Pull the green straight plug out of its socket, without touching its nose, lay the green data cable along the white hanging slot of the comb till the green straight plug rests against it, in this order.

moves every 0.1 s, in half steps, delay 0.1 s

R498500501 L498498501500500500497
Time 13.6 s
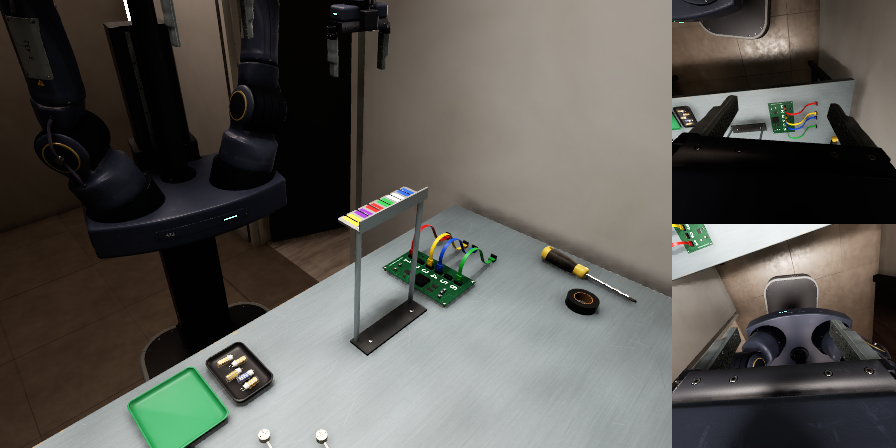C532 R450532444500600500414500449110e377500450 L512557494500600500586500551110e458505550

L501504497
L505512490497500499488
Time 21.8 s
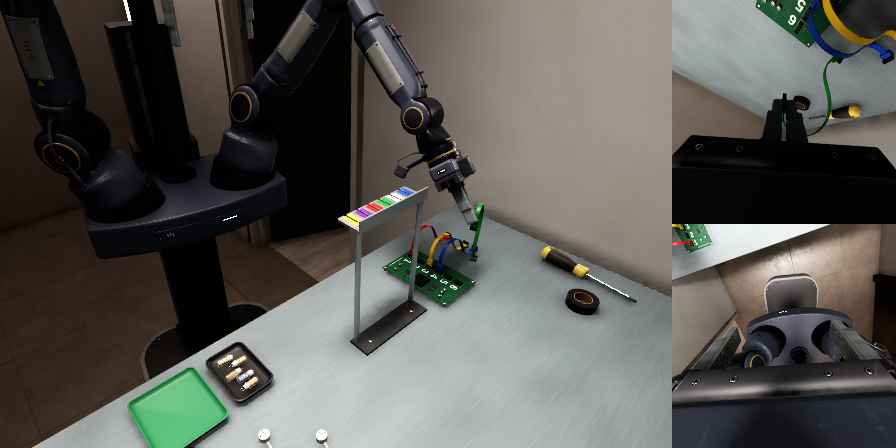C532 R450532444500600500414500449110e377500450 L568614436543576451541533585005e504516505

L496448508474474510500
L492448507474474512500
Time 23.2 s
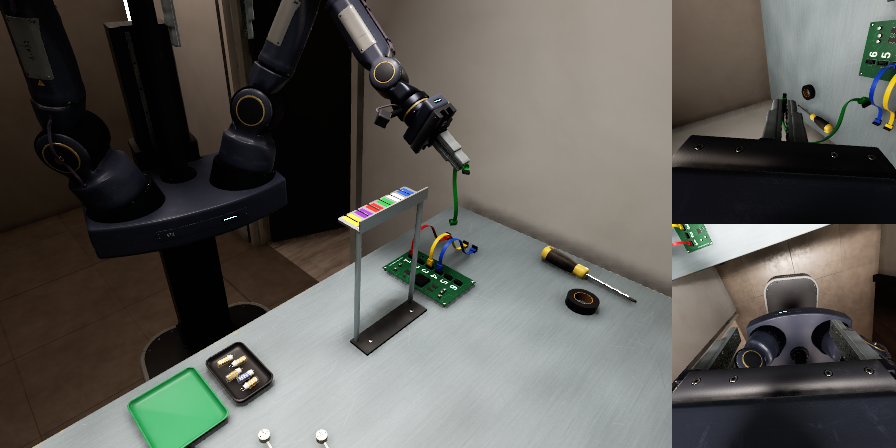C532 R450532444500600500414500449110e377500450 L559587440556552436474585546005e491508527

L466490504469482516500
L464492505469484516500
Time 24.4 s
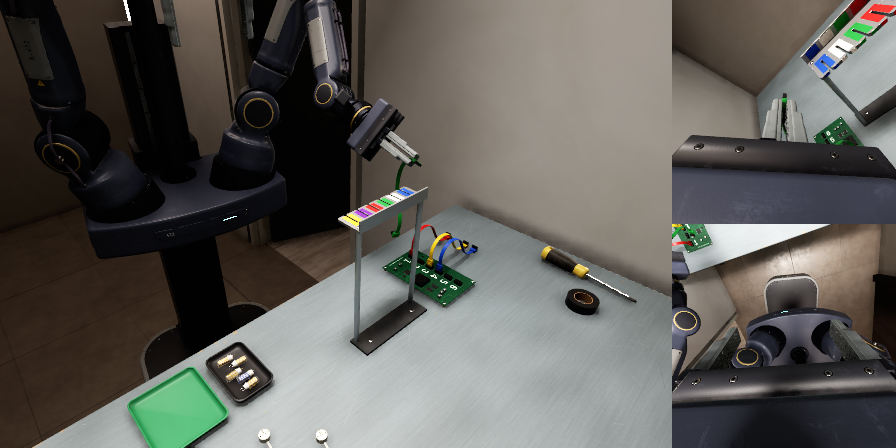C532 R450532444500600500414500449110e377500450 L535584440563528428437573474005e488508532

L468500485466492519500
L470500484466492519500
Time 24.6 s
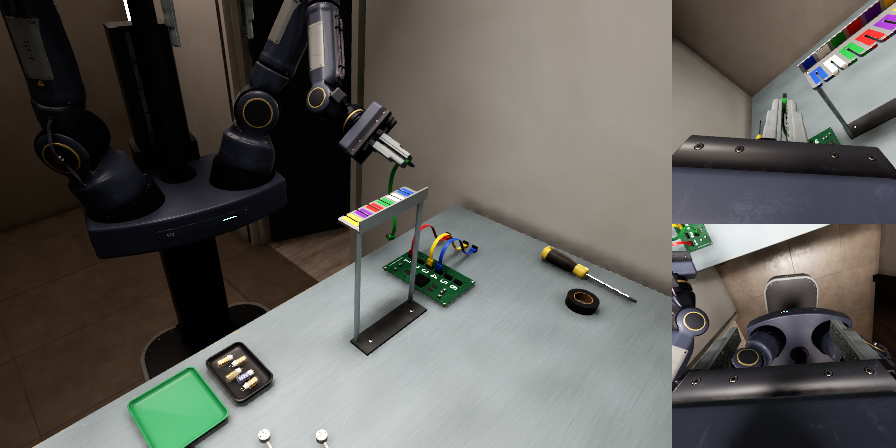C532 R450532444500600500414500449110e377500450 L532584438564524427434565463005e492510532

L471500482466492519500
L473500479468494518500
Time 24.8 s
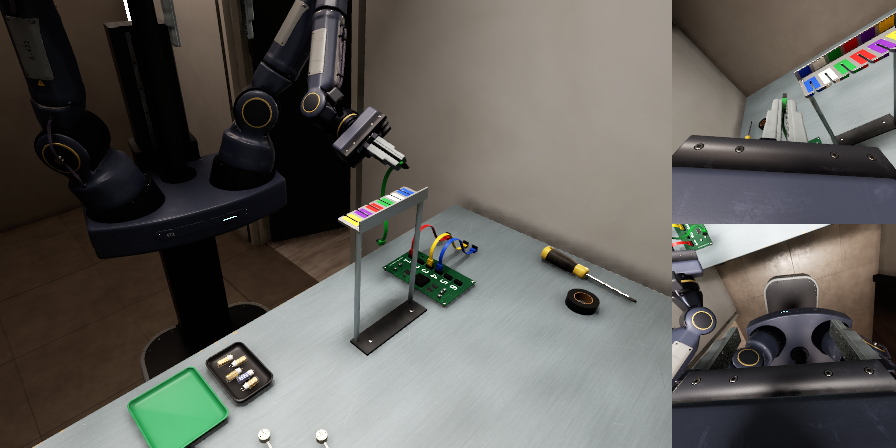C532 R450532444500600500414500449110e377500450 L529584436564519426430555454005e499514532

L474500477468494518500
L473500475466496519500
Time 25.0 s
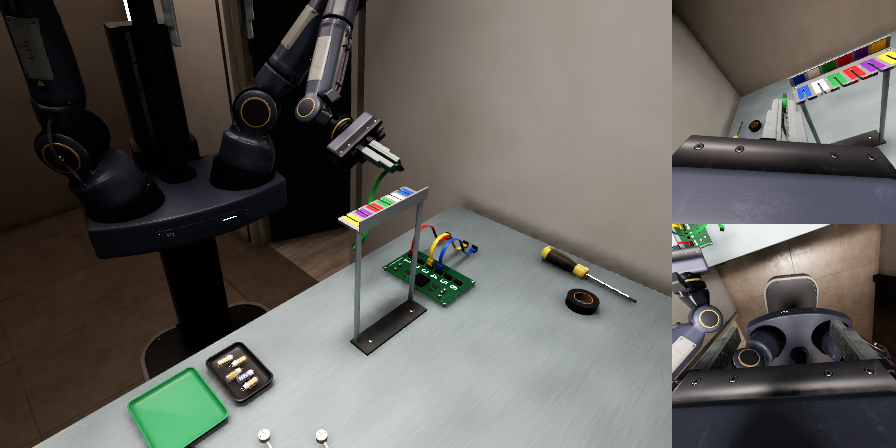C532 R450532444500600500414500449110e377500450 L527585434565515425428544446005e506518530

L473502475466496519500
L475504474466496519500
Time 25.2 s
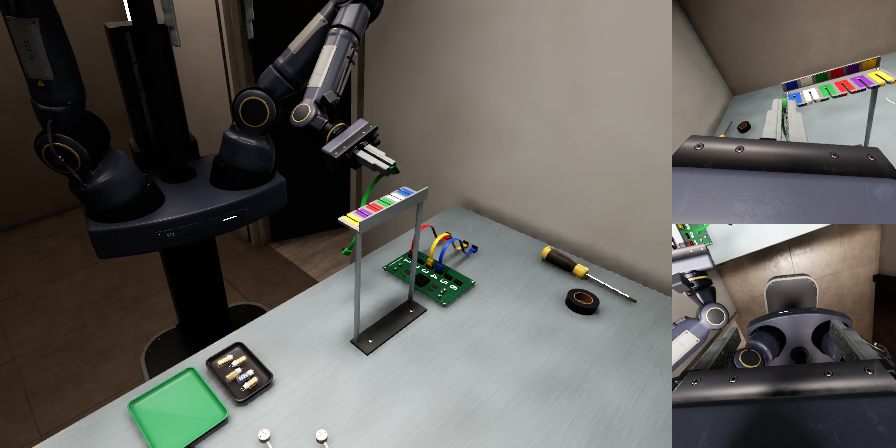C532 R450532444500600500414500449110e377500450 L524585431565511425426532441005e513525527

L477504472468498518500
L479502473470498518500
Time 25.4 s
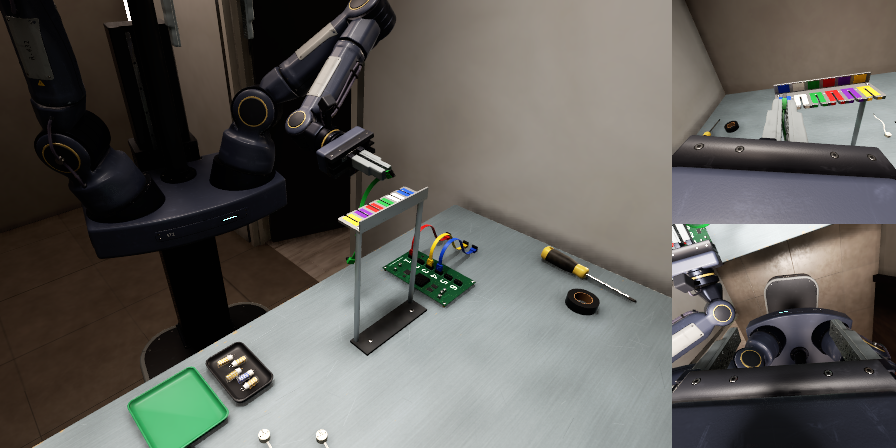C532 R450532444500600500414500449110e377500450 L522586428566506425425519436005e520532523

L482502476473498515500
L488502483482500510500
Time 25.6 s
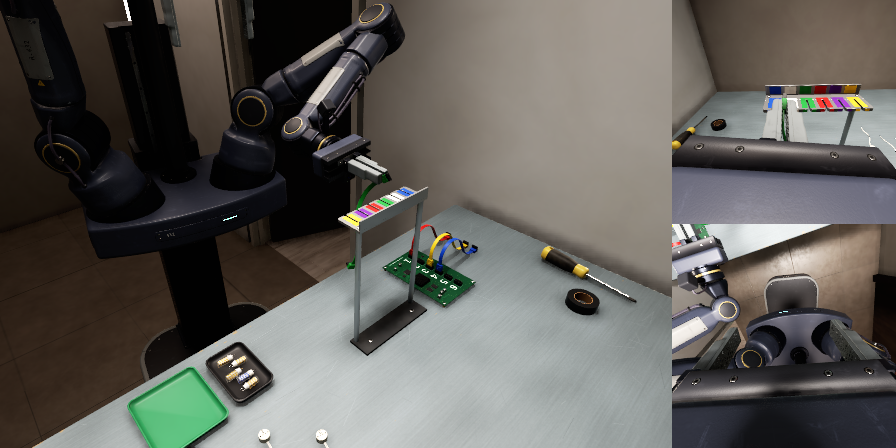C532 R450532444500600500414500449110e377500450 L520586426566503425425508435005e525539518

L493500490489500505500
L494498495
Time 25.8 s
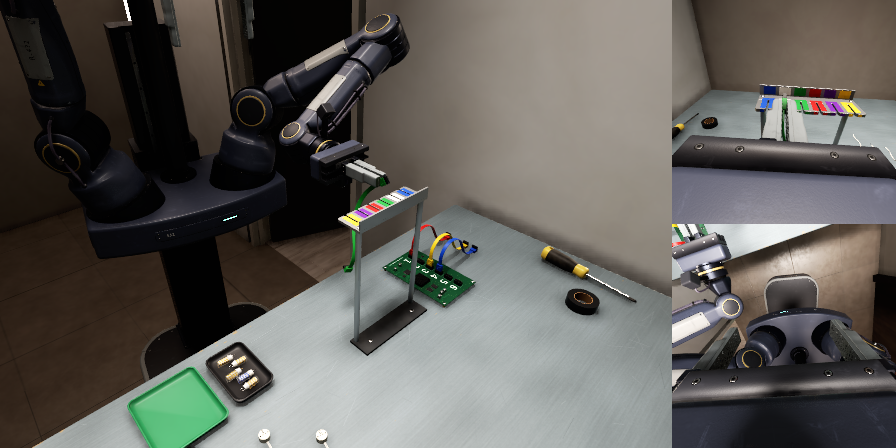C532 R450532444500600500414500449110e377500450 L519586424566501425425502434005e528544515

L496498499498500501500
hold
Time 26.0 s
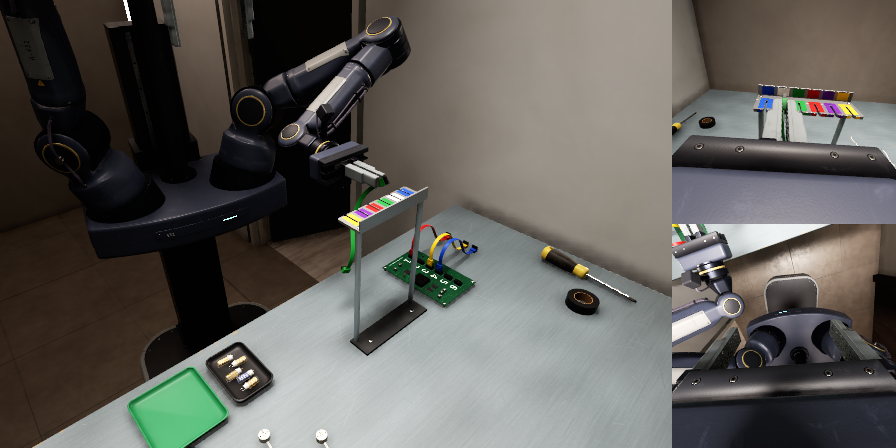C532 R450532444500600500414500449110e377500450 L519586423566500425425500434005e528546514

hold
hold
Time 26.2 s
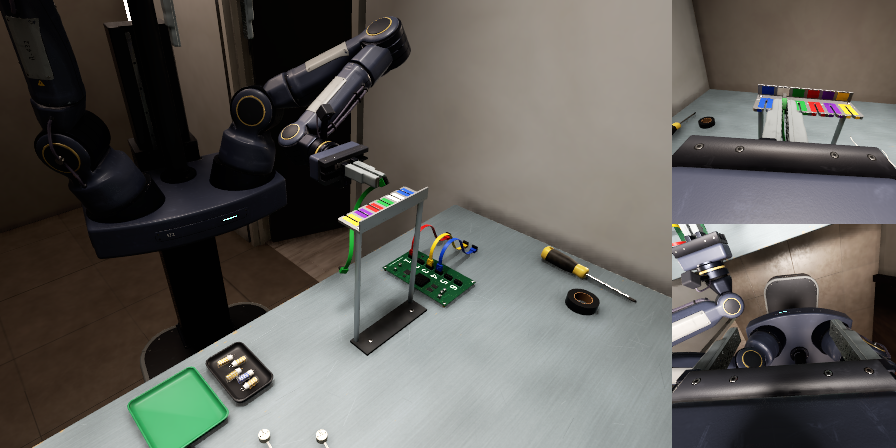C532 R450532444500600500414500449110e377500450 L519586423566500425425500434005e528546514

hold
hold
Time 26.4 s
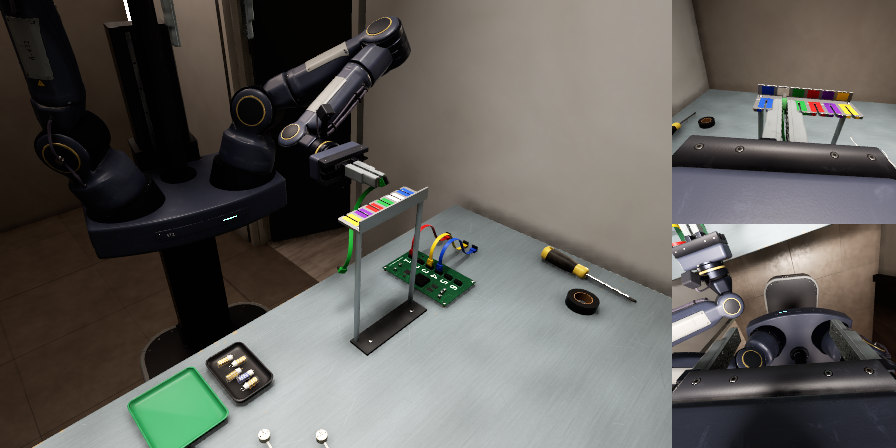C532 R450532444500600500414500449110e377500450 L519586423566500425425500434005e528546514

hold
hold
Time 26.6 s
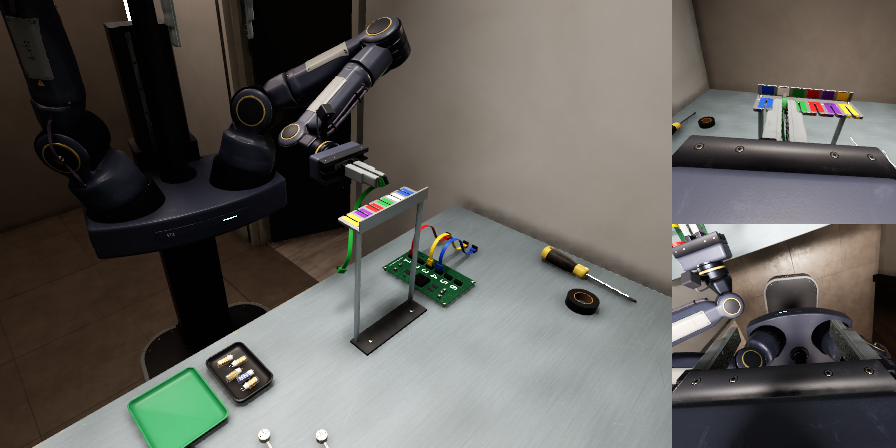C532 R450532444500600500414500449110e377500450 L519586423566500425425500434005e528546514

hold
hold
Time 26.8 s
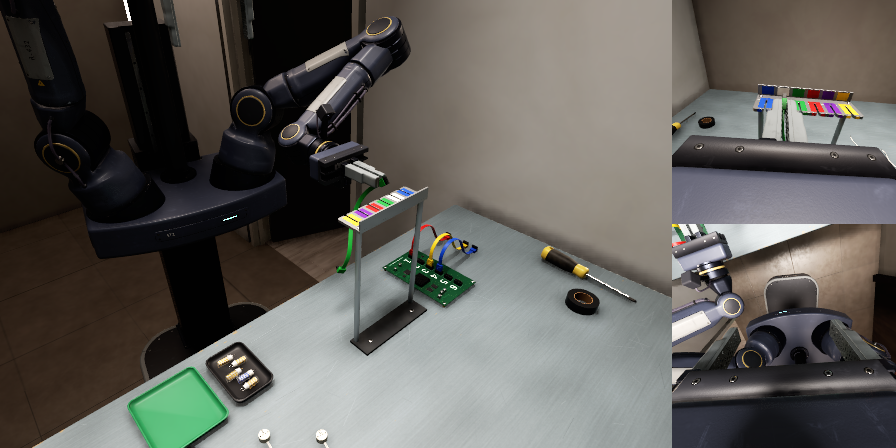C532 R450532444500600500414500449110e377500450 L519586423566500425425500434005e528546514

L499498498
L502498493
L508498487
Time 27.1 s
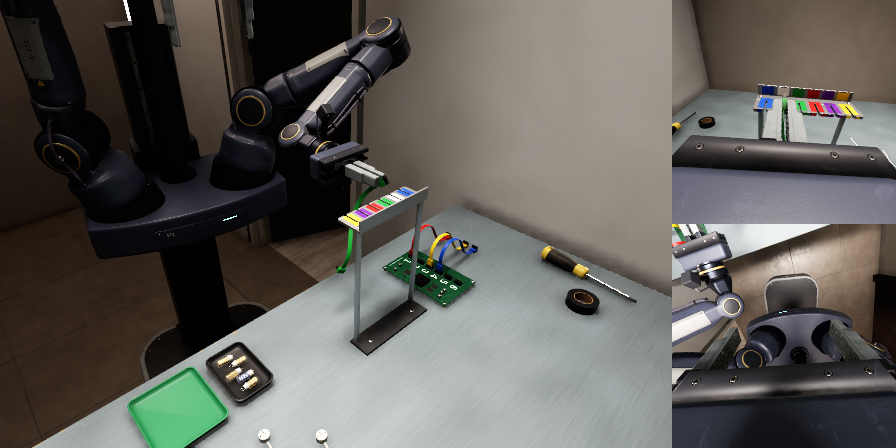C532 R450532444500600500414500449110e377500450 L519586423566500425425500434005e528546514

L514500483
L516500483
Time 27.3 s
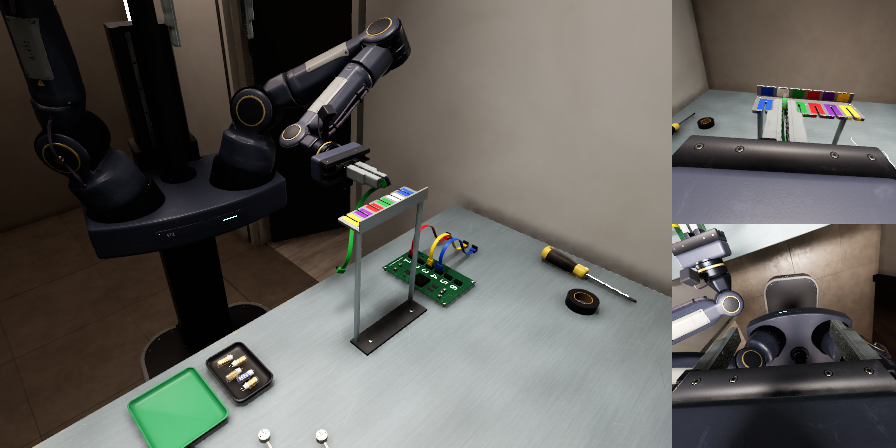C532 R450532444500600500414500449110e377500450 L520586422566500425425500434005e528546513

L514500483
L512500484
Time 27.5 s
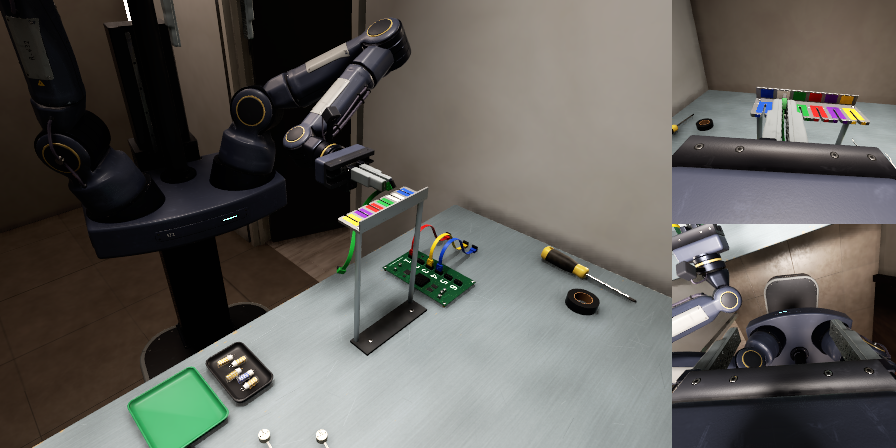C532 R450532444500600500414500449110e377500450 L523587420566500425425500434005e529547513

L510498484
L510498486
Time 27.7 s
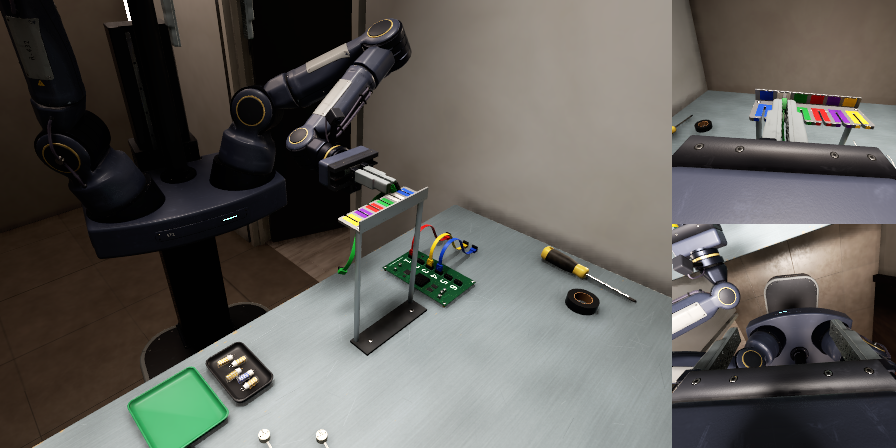C532 R450532444500600500414500449110e377500450 L524587418566500425425500434005e529547513

L508498487
L507502489
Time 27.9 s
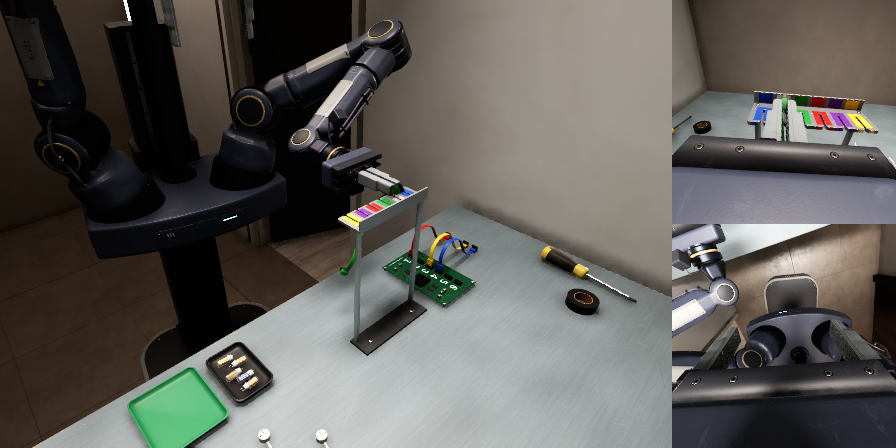C532 R450532444500600500414500449110e377500450 L525587417566500425425500434005e529547513

L504502492
L501502496
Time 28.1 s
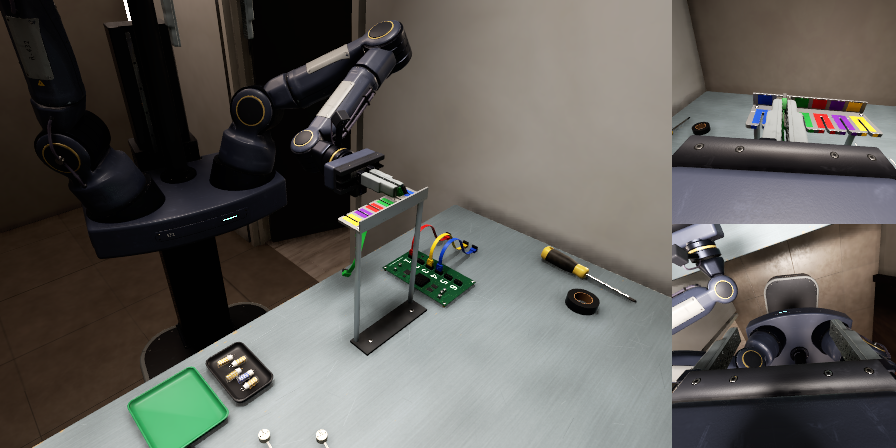C532 R450532444500600500414500449110e377500450 L526587415566500425425500434005e529548512

hold
L498500501
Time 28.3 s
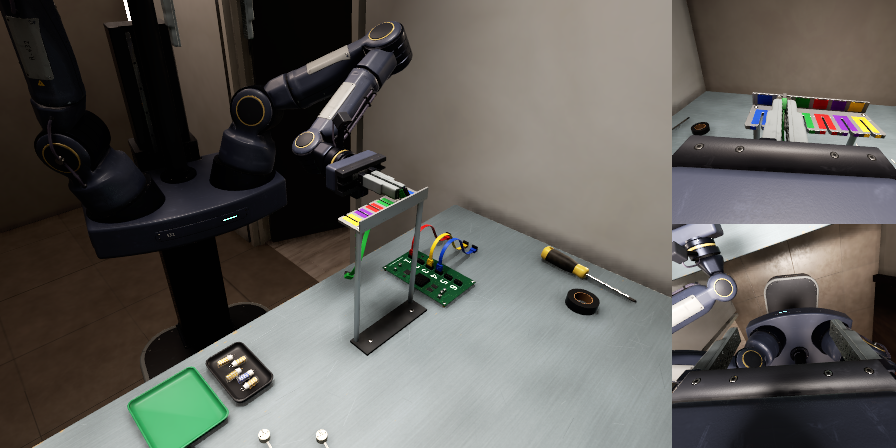C532 R450532444500600500414500449110e377500450 L527587415566500425425500434005e529548512

hold
hold
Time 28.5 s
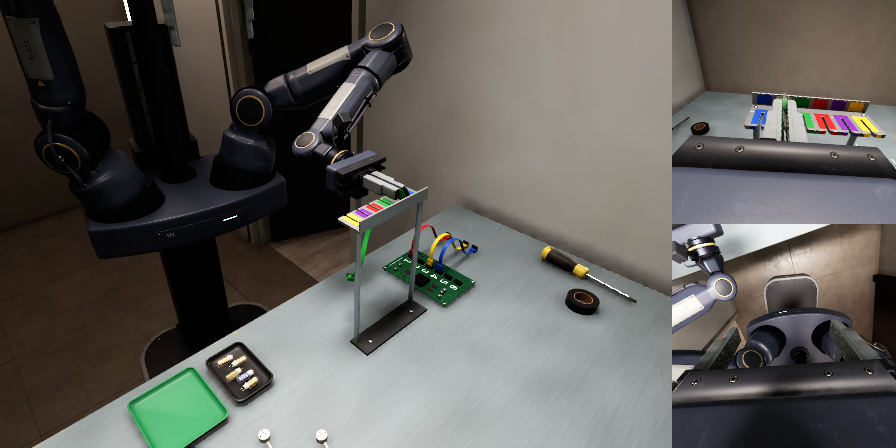C532 R450532444500600500414500449110e377500450 L527588415566500425425500434005e529548512

hold
hold
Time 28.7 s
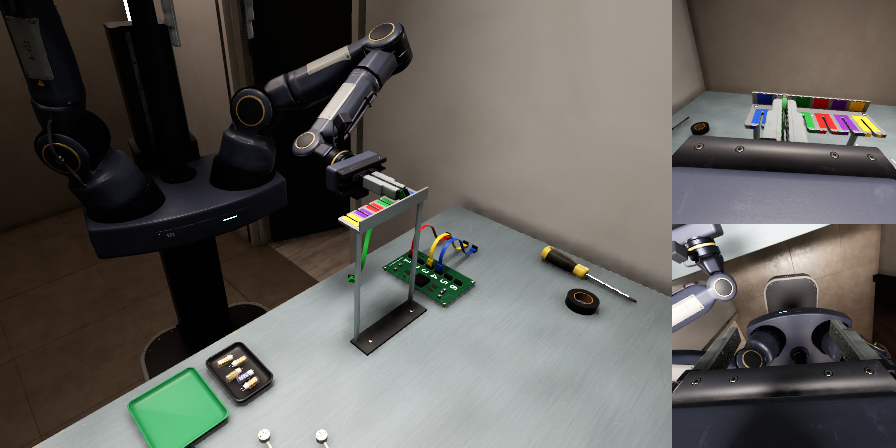C532 R450532444500600500414500449110e377500450 L527588415566500425425500434005e529548512

hold
hold
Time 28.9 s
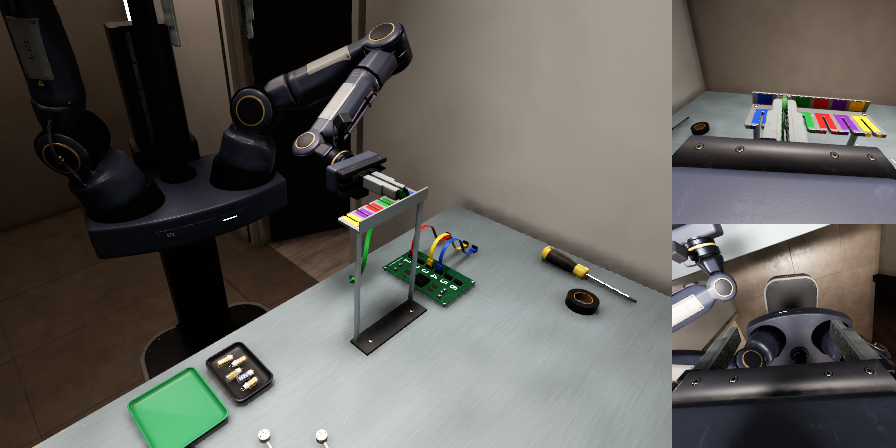C532 R450532444500600500414500449110e377500450 L527588415566500425425500434005e529548512

hold
hold
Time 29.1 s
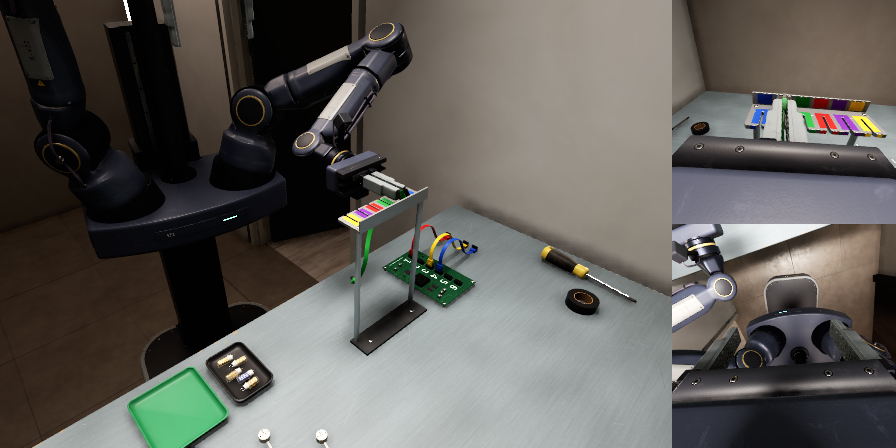C532 R450532444500600500414500449110e377500450 L527588415566500425425500434005e529548512

hold
hold
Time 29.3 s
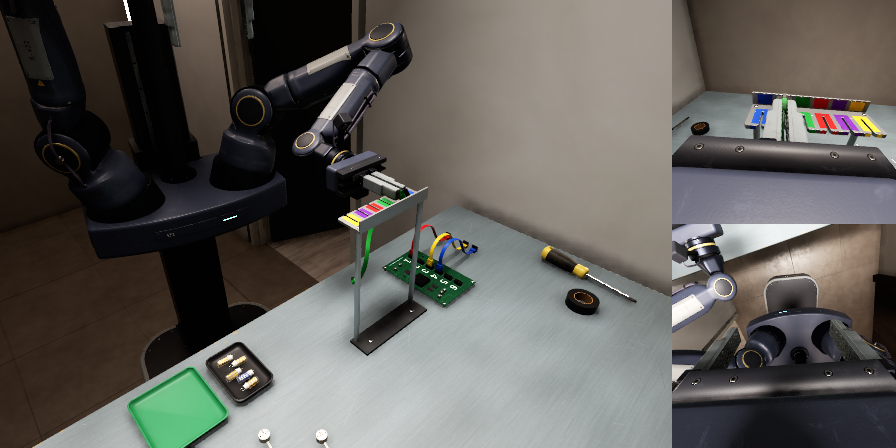C532 R450532444500600500414500449110e377500450 L527588415566500425425500434005e529548512

L496498501500500500521
hold
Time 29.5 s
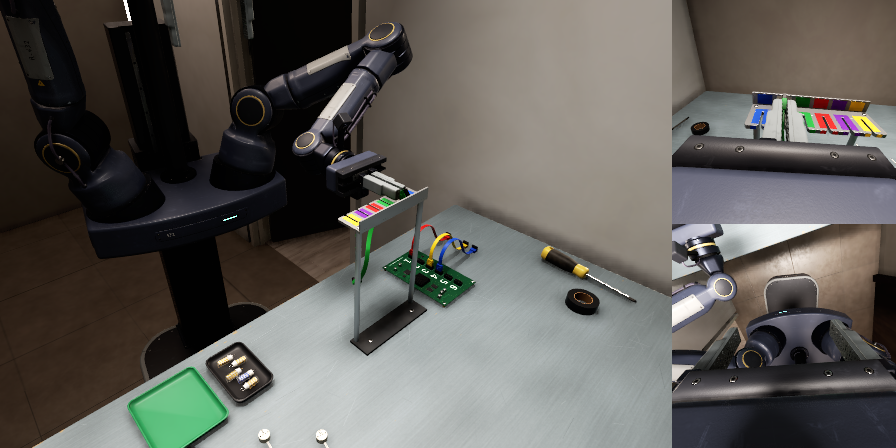C532 R450532444500600500414500449110e377500450 L527588415566500425425500434005e529548512

hold
hold
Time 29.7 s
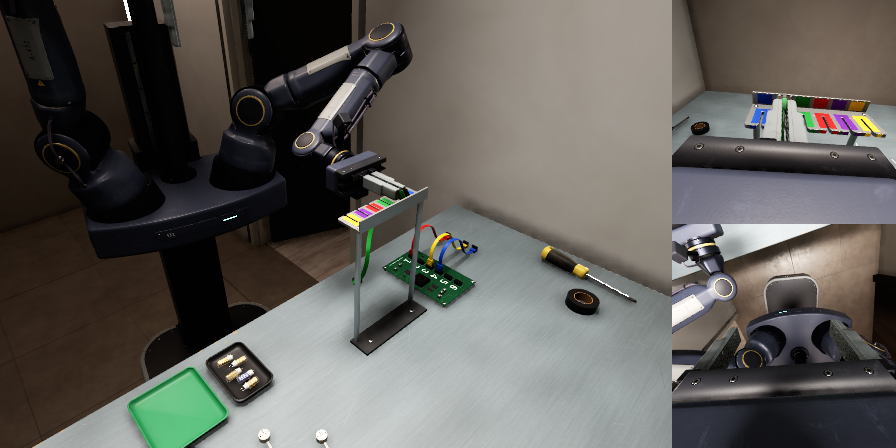C532 R450532444500600500414500449110e377500450 L527588415566500425425500434005e529548512

hold
hold
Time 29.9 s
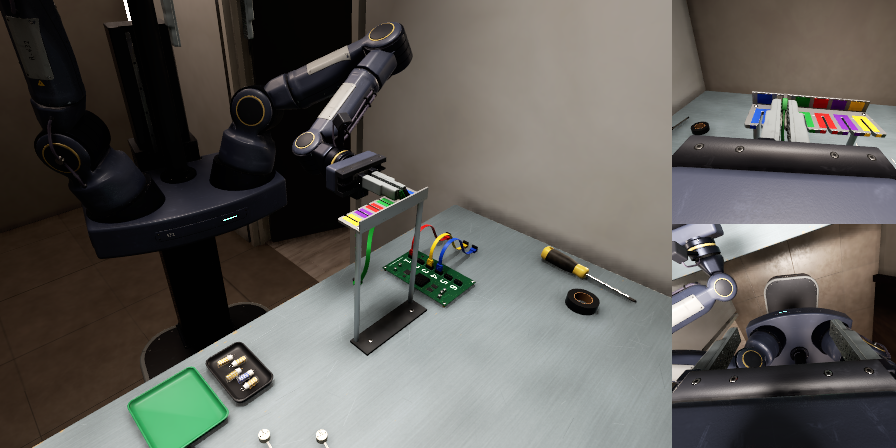C532 R450532444500600500414500449110e377500450 L527588415566500425425500434014e529548512

hold
L495498504
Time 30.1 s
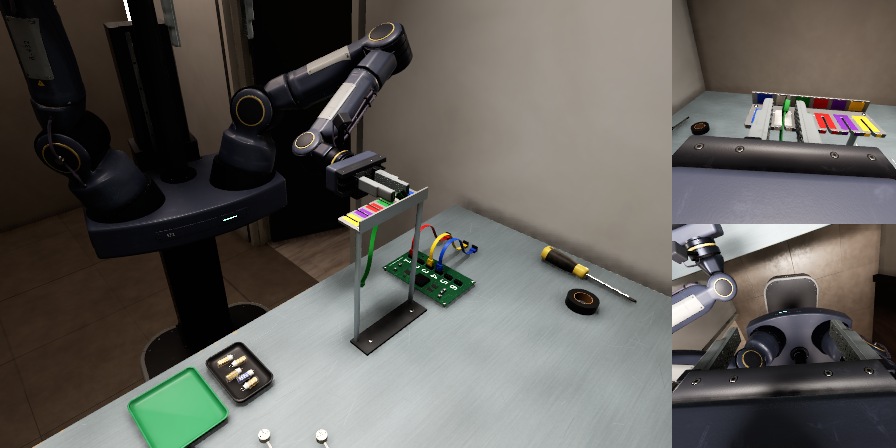C532 R450532444500600500414500449110e377500450 L527588415566500425425500434026e529548512

L490496509
L483496518
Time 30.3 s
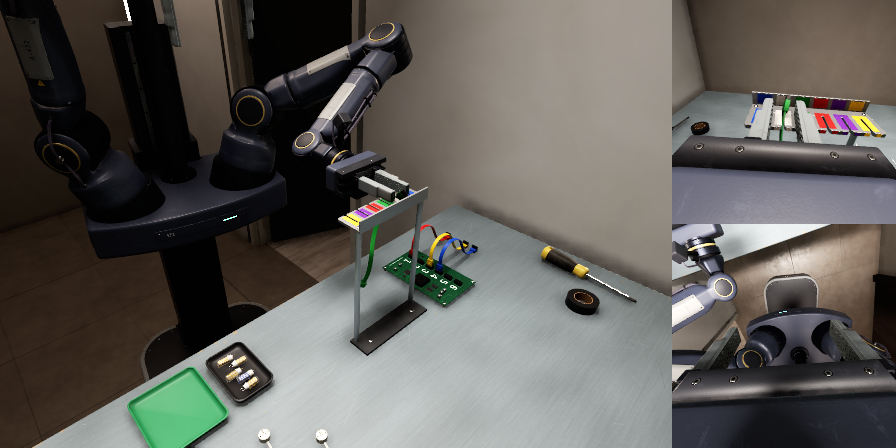C532 R450532444500600500414500449110e377500450 L526588415566500425425500434026e529548512

L478496524
L475498527
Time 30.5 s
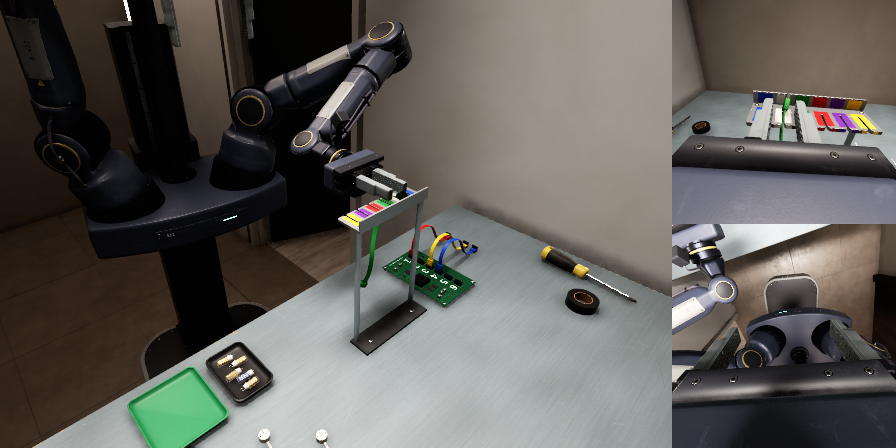C532 R450532444500600500414500449110e377500450 L525588416566500425425500434026e529548513

L476502524
L479512519
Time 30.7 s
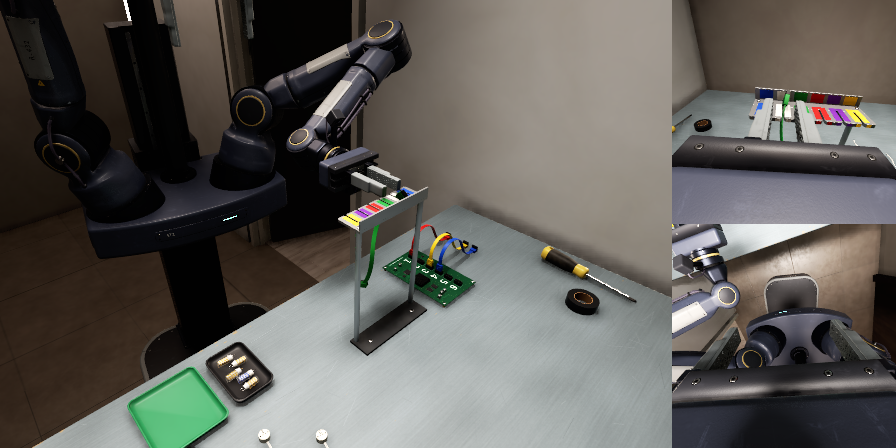C532 R450532444500600500414500449110e377500450 L523587419566500425425500434026e529547513

L487522512
L494530506
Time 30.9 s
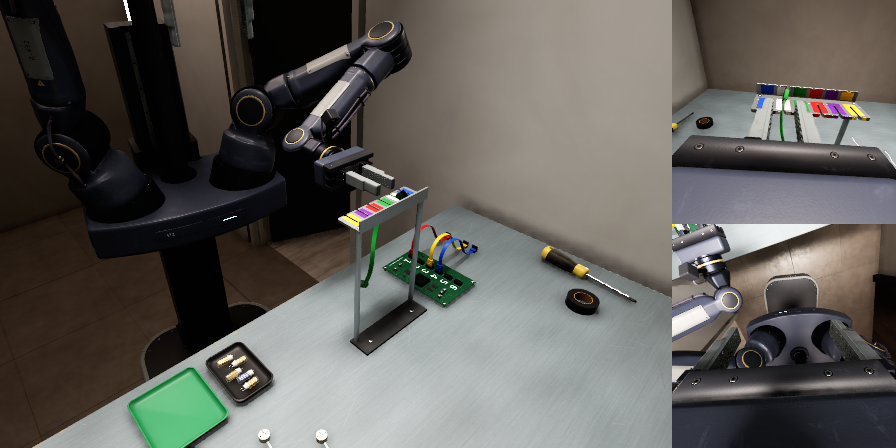C532 R450532444500600500414500449110e377500450 L521589421566500425425500434026e529548513

L499530498500500500494
L507524489
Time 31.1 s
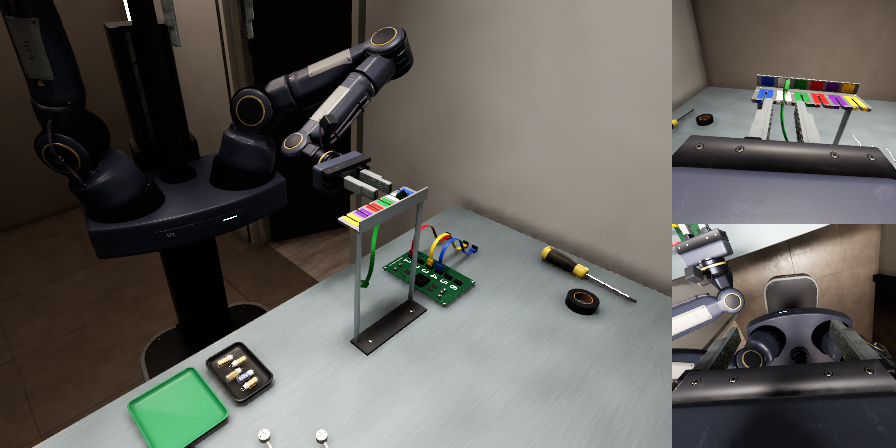C532 R450532444500600500414500449110e377500450 L520592422566500425425500434026e531551511

L514514483500498500492
L512504484
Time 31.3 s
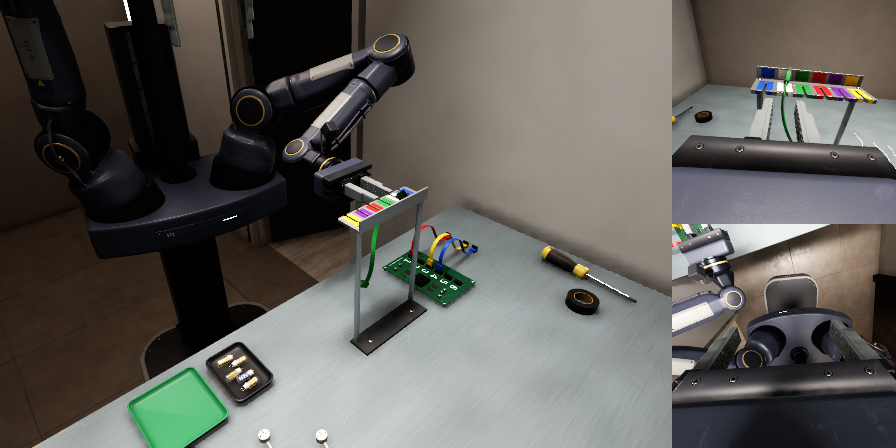C532 R450532444500600500414500449110e377500450 L521595421566500425425500434026e532554510

L507500489500500500500
L501498496
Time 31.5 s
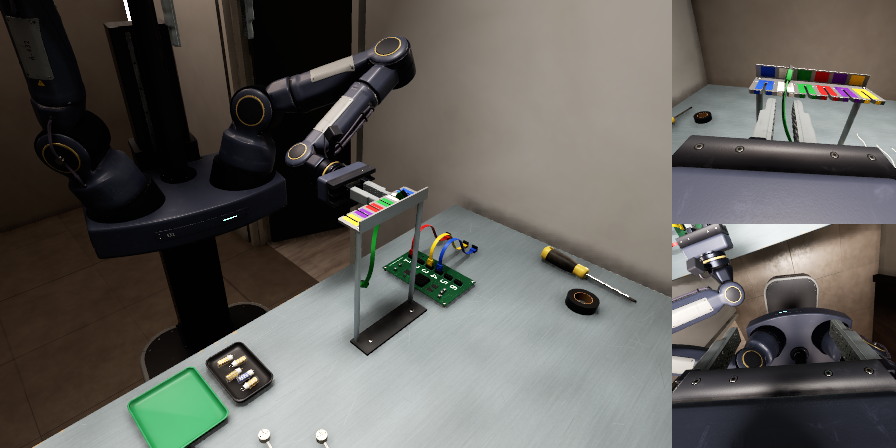C532 R450532444500600500414500449110e377500450 L523596419566500425425500434018e532555509

hold
L498498501
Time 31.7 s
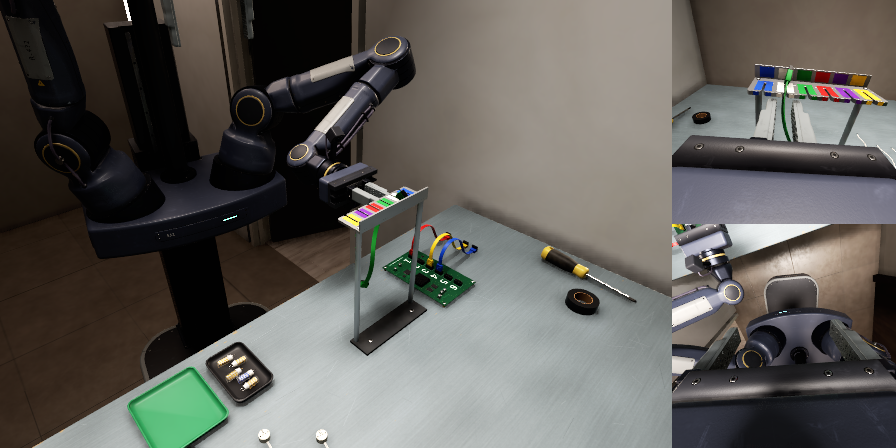C532 R450532444500600500414500449110e377500450 L523596418566500425425500434018e532555509

L498498501500500500488
hold
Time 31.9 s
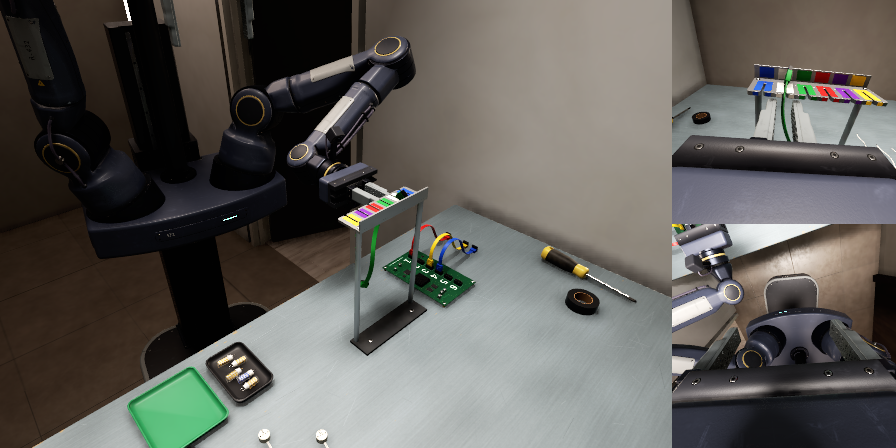C532 R450532444500600500414500449110e377500450 L523596418566500425425500434018e532555509

hold
hold
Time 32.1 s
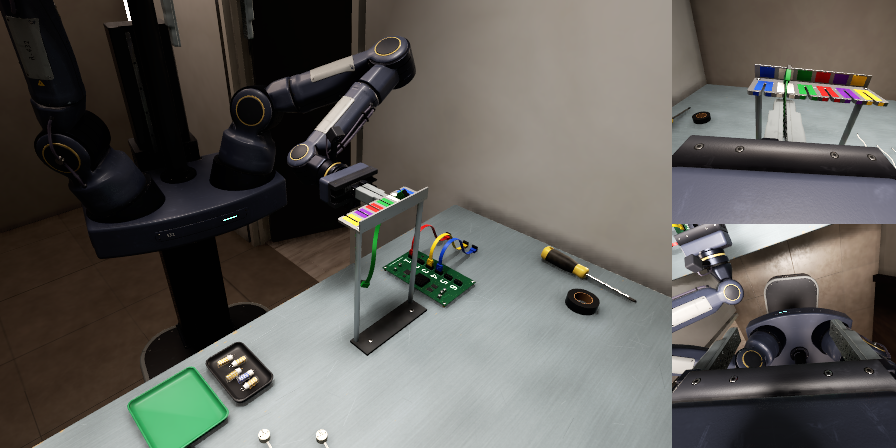C532 R450532444500600500414500449110e377500450 L523596418566500425425500434002e532555509

hold
hold
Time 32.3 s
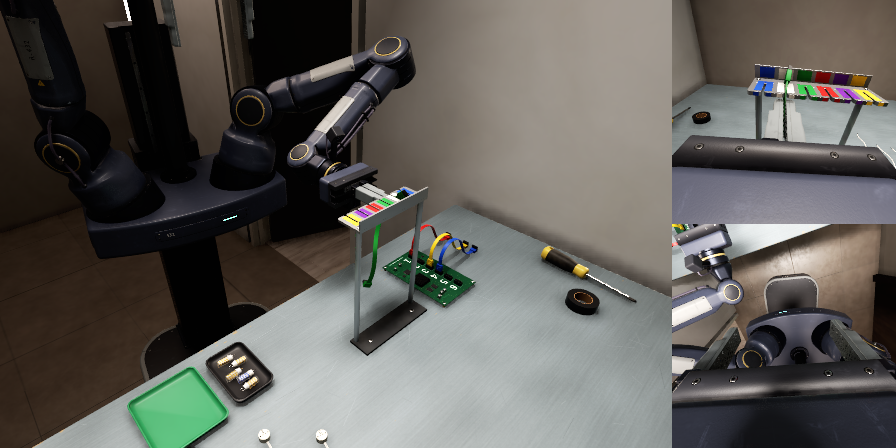C532 R450532444500600500414500449110e377500450 L523596418566500425425500434002e532555509

hold
hold
